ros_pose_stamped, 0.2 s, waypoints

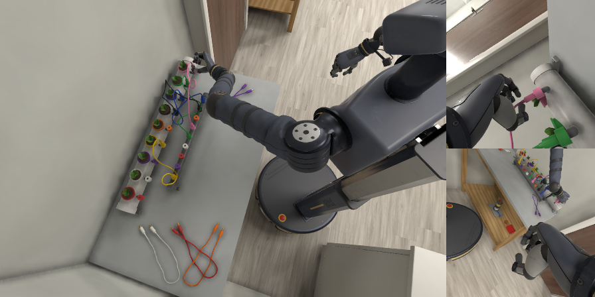R 308 -279 140, 0 0 -100, 34 94 0, 12, tips 18 28 107, 18 66 108, 6 44 74, -10 41 66, -21 39 60. L 752 242 137, 64 75 -17, -76 64 0, 6, tips 18 -32 106, 18 -63 108, 6 -43 74, -10 -41 66, -21 -39 60. Base. Camera -9 483 1106, 30 -13 -94, -54 -84 -5
right_pose: {position: {x: 0.3084, y: -0.2793, z: 0.1399}, orientation: {x: 0.175, y: 0.985, z: -0.001, w: 0.002}}
right_gripper: {position: 0.0116}
right_thumb: {thumb_x: 0.0178, thumb_y: 0.0281, thumb_z: 0.1067}
right_index: {index_x: 0.0179, index_y: 0.0655, index_z: 0.1082}
right_middle: {middle_x: 0.0059, middle_y: 0.0438, middle_z: 0.0743}
right_ring: {ring_x: -0.0098, ring_y: 0.0407, ring_z: 0.0660}
right_little: {little_x: -0.0214, little_y: 0.0387, little_z: 0.0596}
left_pose: {position: {x: 0.7519, y: 0.2424, z: 0.1372}, orientation: {x: -0.323, y: 0.695, z: 0.271, w: 0.583}}
left_gripper: {position: 0.0064}
left_thumb: {thumb_x: 0.0179, thumb_y: -0.0316, thumb_z: 0.1061}
left_index: {index_x: 0.0177, index_y: -0.0627, index_z: 0.1080}
left_middle: {middle_x: 0.0061, middle_y: -0.0433, middle_z: 0.0738}
left_ring: {ring_x: -0.0095, ring_y: -0.0406, ring_z: 0.0657}
left_little: {little_x: -0.0211, little_y: -0.0391, little_z: 0.0595}
base: {forward: 0.0000, left: 0.0000, turn_left: 0.000}

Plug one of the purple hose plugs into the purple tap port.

right_pose: {position: {x: 0.3083, y: -0.2804, z: 0.1401}, orientation: {x: 0.174, y: 0.985, z: -0.002, w: 0.004}}
right_gripper: {position: 0.0114}
right_thumb: {thumb_x: 0.0178, thumb_y: 0.0279, thumb_z: 0.1067}
right_index: {index_x: 0.0179, index_y: 0.0646, index_z: 0.1081}
right_middle: {middle_x: 0.0058, middle_y: 0.0438, middle_z: 0.0745}
right_ring: {ring_x: -0.0099, ring_y: 0.0407, ring_z: 0.0646}
right_little: {little_x: -0.0212, little_y: 0.0387, little_z: 0.0596}
left_pose: {position: {x: 0.7166, y: 0.2056, z: 0.1672}, orientation: {x: -0.359, y: 0.726, z: 0.258, w: 0.526}}
left_gripper: {position: 0.0103}
left_thumb: {thumb_x: 0.0179, thumb_y: -0.0287, thumb_z: 0.1070}
left_index: {index_x: 0.0178, index_y: -0.0654, index_z: 0.1080}
left_middle: {middle_x: 0.0058, middle_y: -0.0435, middle_z: 0.0733}
left_ring: {ring_x: -0.0096, ring_y: -0.0406, ring_z: 0.0656}
left_little: {little_x: -0.0205, little_y: -0.0396, little_z: 0.0587}
base: {forward: 0.0000, left: 0.0000, turn_left: -0.001}
